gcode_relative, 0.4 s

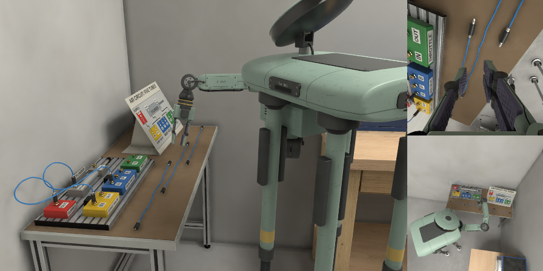R 649 218 927, -12 29 -95, -27 -93 -25, 28. Base. Camera -723 735 1462, 86 -40 -33, -43 -90 -2

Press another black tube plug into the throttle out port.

G91 G1 X20.0 Y-40.7 Z-24.1 A-7.9 B9.1 C-11.9 S27.8
